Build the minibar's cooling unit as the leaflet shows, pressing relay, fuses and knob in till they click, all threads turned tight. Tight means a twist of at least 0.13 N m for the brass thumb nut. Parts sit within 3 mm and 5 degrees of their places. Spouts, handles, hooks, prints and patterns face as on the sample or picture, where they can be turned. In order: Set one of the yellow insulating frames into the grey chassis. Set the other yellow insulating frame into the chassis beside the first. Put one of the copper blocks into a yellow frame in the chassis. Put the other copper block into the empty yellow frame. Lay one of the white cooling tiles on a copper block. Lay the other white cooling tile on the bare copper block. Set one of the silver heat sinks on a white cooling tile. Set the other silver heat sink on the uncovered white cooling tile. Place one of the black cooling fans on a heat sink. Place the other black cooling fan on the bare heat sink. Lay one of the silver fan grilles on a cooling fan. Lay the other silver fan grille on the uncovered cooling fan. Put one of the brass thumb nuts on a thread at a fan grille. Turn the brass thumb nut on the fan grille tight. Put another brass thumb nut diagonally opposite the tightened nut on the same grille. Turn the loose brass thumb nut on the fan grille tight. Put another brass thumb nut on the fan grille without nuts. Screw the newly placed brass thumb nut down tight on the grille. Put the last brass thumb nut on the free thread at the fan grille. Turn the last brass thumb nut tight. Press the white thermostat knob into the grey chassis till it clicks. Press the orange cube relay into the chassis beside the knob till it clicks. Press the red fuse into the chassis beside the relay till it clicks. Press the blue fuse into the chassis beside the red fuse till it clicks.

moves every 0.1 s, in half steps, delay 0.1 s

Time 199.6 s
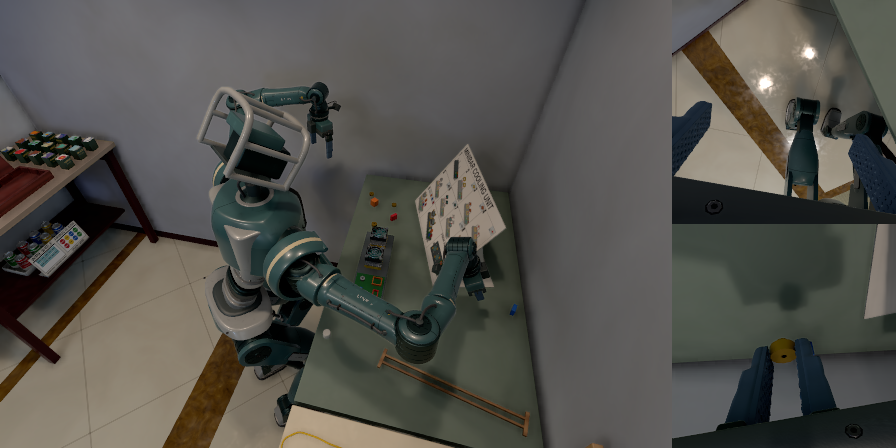C544 R596722406543590499500501600019e535669341 L480684543500600500552500414110e408645559

R417508576502472504500e512492516
R417504578501474502500e517492521
R418502579503474501500e521492534
R422498582503472501500
R425494583503472501500
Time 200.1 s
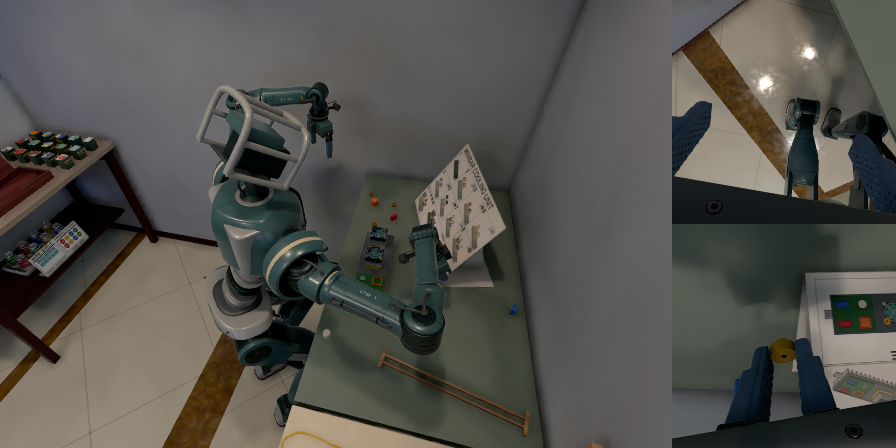C544 R574724426541591511476500597019e538668346 L480685543500600500552500414110e408645560

R426492582502472499500
R427490584501474497500
R428486586503474496500
R431484587504474498500e525478579
R433486586503474496500
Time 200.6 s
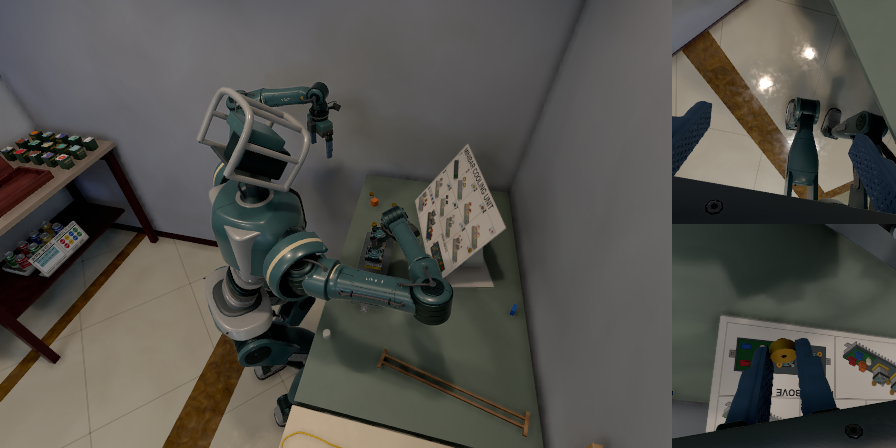C544 R554721448539590522453499588019e546665363 L480684543500600500552500414110e408646559

R434490585503474496500
R436496580503474496500
R454502560503482496500
R470510539501488497500
R486508518
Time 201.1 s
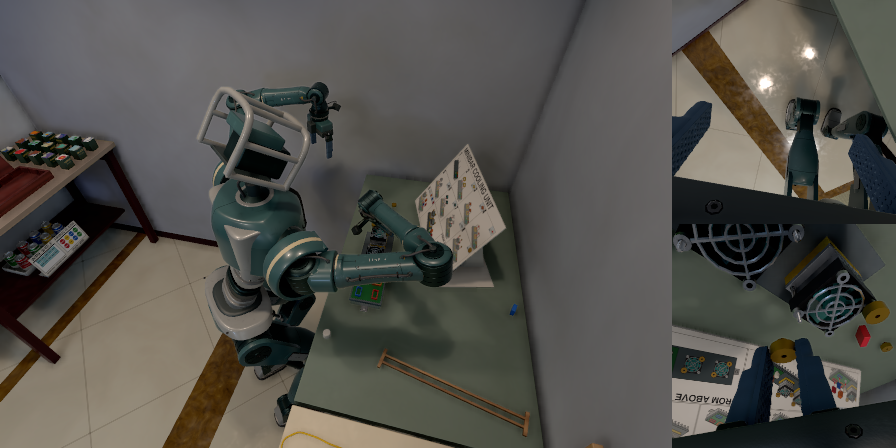C544 R538719469536588531435500576019e550662384 L480685543500600500552500414110e408645560

hold
hold
hold
hold
R500502500
R502504499
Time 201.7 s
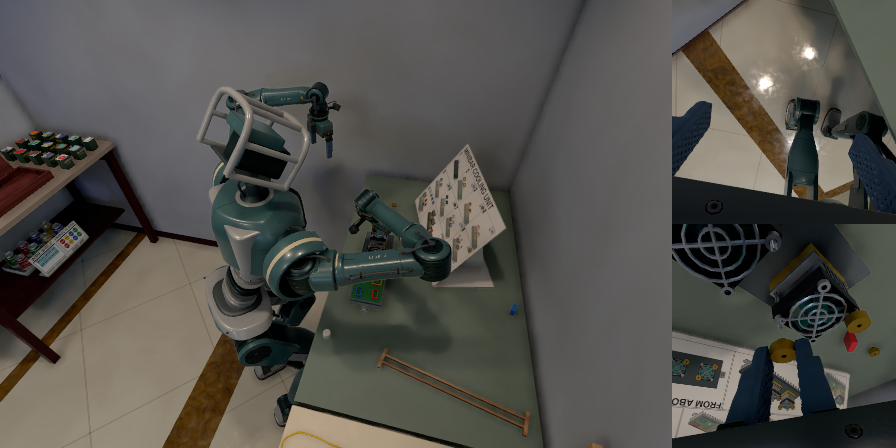C544 R536721471535588532433500574019e550662387 L480684543500600500552500414110e408645559

R503508501
R503510501
R501512502
R501512502
R501512502
